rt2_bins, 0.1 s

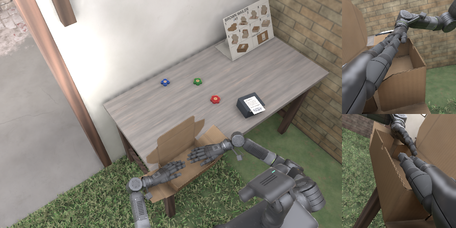R 464 -48 792, -2 45 -89, 31 85 42, 29, tips 56 104 74, 27 143 97, 4 153 102, -18 145 97, -40 123 85. L 446 143 811, -35 -56 -75, -31 82 -47, 30, tips 56 -104 75, 27 -144 96, 4 -153 102, -18 -145 97, -40 -123 85. Base. Camera -30 385 2153, 52 -26 -81, -48 -87 -3

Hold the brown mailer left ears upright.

0 130 128 128 127 128 131 177 127 128 128 128 128 128 128 128 128 128 128 128 128 128 128 130 128 125 129 117 128 174 128 128 128 128 128 128 128 128 128 128 128 128 128 128 128 128 128 128
